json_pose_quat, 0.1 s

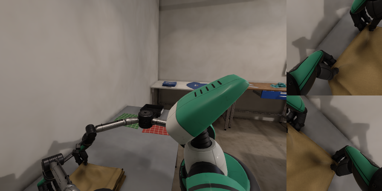R 691 -93 59, -21 1 -98, 98 1 -21, 4, tips 15 40 123, 23 58 125, 3 59 125, -13 55 122, -28 54 109. L 704 96 60, -19 8 -98, -92 33 21, 3, tips 18 -41 123, 24 -59 126, 4 -58 125, -13 -54 122, -28 -54 109. Base. Camera 200 506 681, 20 -94 -29, -98 -20 -1
{"right": {"position": [0.691, -0.093, 0.059], "rotation": [0.078, -0.700, -0.707, 0.073], "gripper": 0.004, "thumb": [0.015, 0.040, 0.123], "index": [0.023, 0.058, 0.125], "middle": [0.003, 0.059, 0.125], "ring": [-0.013, 0.055, 0.122], "little": [-0.028, 0.054, 0.109]}, "left": {"position": [0.704, 0.096, 0.060], "rotation": [0.056, 0.571, -0.815, -0.088], "gripper": 0.003, "thumb": [0.018, -0.041, 0.123], "index": [0.024, -0.059, 0.126], "middle": [0.004, -0.058, 0.125], "ring": [-0.013, -0.054, 0.122], "little": [-0.028, -0.054, 0.109]}, "base": [0.000, 0.000, 0.000]}

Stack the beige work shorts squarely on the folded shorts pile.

{"right": {"position": [0.692, -0.094, 0.059], "rotation": [0.078, -0.700, -0.706, 0.073], "gripper": 0.000, "thumb": [0.019, 0.068, 0.109], "index": [0.020, 0.040, 0.118], "middle": [0.005, 0.051, 0.121], "ring": [-0.013, 0.053, 0.122]}, "left": {"position": [0.705, 0.095, 0.060], "gripper": 0.000, "thumb": [0.019, -0.070, 0.108], "index": [0.020, -0.039, 0.117], "middle": [0.005, -0.050, 0.121], "ring": [-0.012, -0.053, 0.122]}}
